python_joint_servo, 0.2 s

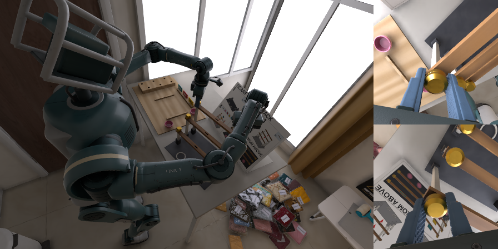R joints 90 13 -76 56 82 -102 154, 587 -96 251, 0 0 -100, -93 38 0, 28. L joints 93 36 -83 95 -86 99 -154, 480 150 249, 0 0 -100, -56 -83 0, 28. Torso joints 397. Base. Camera 158 -492 869, 26 62 -74, 95 -31 8
right.servo_j([1.578, 0.226, -1.320, 0.977, 1.435, -1.785, 2.696])
right.gripper.move(0.028)
left.servo_j([1.630, 0.627, -1.444, 1.659, -1.509, 1.729, -2.696])
left.gripper.move(0.028)
torso.move(0.397)
base.move(0.000, 0.000, 0.000)

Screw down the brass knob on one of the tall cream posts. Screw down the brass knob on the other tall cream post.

right.servo_j([1.577, 0.226, -1.327, 0.979, 1.436, -1.777, 2.883])
right.gripper.move(0.043)
left.servo_j([1.623, 0.627, -1.442, 1.659, -1.515, 1.728, -2.884])
left.gripper.move(0.043)
torso.move(0.399)
